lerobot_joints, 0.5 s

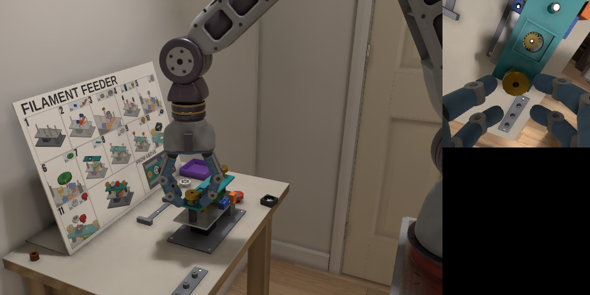R joints -17 21 112 4 48 166, 753 156 116, -3 5 -100, -88 -47 0, 36, tips 18 -27 146, 18 26 146, -18 22 146, -18 -22 145. Torso joints 383. Base. Camera 396 762 495, 41 -83 -37, -90 -44 -1
{"j1.pos": -17.0, "j2.pos": 20.9, "j3.pos": 112.3, "j4.pos": 4.5, "j5.pos": 47.8, "j6.pos": 165.7, "grip.pos": 29, "thumb_x.pos": 18.5, "thumb_y.pos": -26.6, "thumb_z.pos": 146.3, "index_x.pos": 18.4, "index_y.pos": 25.5, "index_z.pos": 146.4, "middle_x.pos": -18.4, "middle_y.pos": 22.3, "middle_z.pos": 145.6, "ring_x.pos": -18.4, "ring_y.pos": -22.1, "ring_z.pos": 145.4, "t1.pos": 383.1, "forward.pos": 0.0, "left.pos": 0.0, "turn_left.pos": 0.0}

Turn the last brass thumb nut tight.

{"j1.pos": -17.0, "j2.pos": 21.0, "j3.pos": 112.4, "j4.pos": 4.5, "j5.pos": 47.5, "j6.pos": 165.6, "grip.pos": 27, "thumb_x.pos": 18.4, "thumb_y.pos": -25.8, "thumb_z.pos": 146.7, "index_x.pos": 18.4, "index_y.pos": 25.1, "index_z.pos": 146.8, "middle_x.pos": -18.4, "middle_y.pos": 24.5, "middle_z.pos": 146.3, "ring_x.pos": -18.4, "ring_y.pos": -24.5, "ring_z.pos": 146.1, "t1.pos": 383.1, "forward.pos": 0.0, "left.pos": 0.0, "turn_left.pos": 0.0}
